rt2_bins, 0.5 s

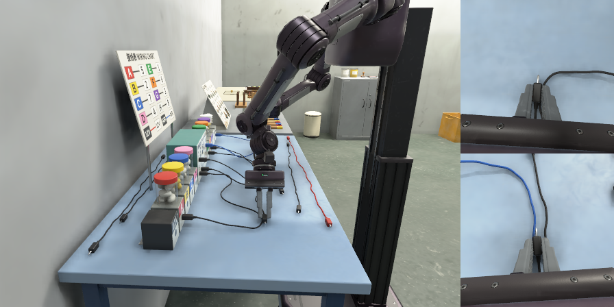R 366 -302 26, -1 -54 -84, -100 1 0, 13. L 362 367 26, -1 54 -84, 100 2 0, 13. Base. Camera 407 1150 462, 6 -95 -31, -100 -6 0

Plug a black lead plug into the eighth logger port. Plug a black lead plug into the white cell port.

0 146 128 152 128 128 169 255 146 77 155 128 128 87 255 128 128 128
